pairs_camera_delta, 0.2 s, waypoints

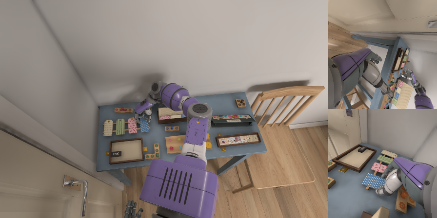R -111 68 1050, 5 77 64, -99 12 -7, 22, tips 15 20 125, 15 71 125, 6 43 74, -10 40 66. L -124 421 812, 28 -90 33, 52 -15 -84, 96, tips 15 12 123, 21 -106 124, 4 -106 125, -13 -107 122. Base. Camera 979, 0 -48 -88

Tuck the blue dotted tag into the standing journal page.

R: position x=+0 y=+0 z=+0 grip=-21 thumb thumb_x=+0 thumb_y=+10 thumb_z=-2 index index_x=+1 index_y=-9 index_z=-1 middle middle_x=+0 middle_y=+0 middle_z=-2 ring ring_x=+0 ring_y=+0 ring_z=-2 | L: position x=+0 y=+0 z=+0 | base forward=+0 left=+0 turn_left=+0.0
